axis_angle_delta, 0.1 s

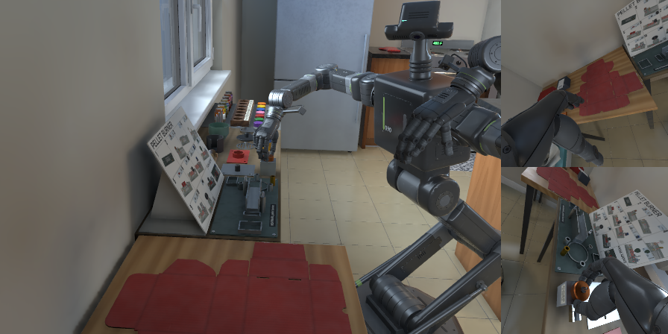R 405 -322 71, 0 0 -100, 76 65 0, 33, tips 15 21 124, 24 69 125, 6 69 125, -10 40 64, -22 39 59. L 327 428 334, 0 0 -100, -100 0 0, 96, tips 15 12 123, 21 -106 124, 4 -106 125, -13 -107 122, -28 -104 102. Base. Camera 922 1155 630, -27 -89 -36, -96 28 2

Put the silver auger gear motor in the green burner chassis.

right position: 0.0 0.0 0.0; gripper: 1.7; thumb: 0.2 2.1 -0.5; index: -0.2 -1.2 -0.3; middle: 0.0 -0.9 -0.3; ring: 0.0 0.0 -0.3; little: 0.1 0.0 -0.3
base: 0.0 0.0 0.0
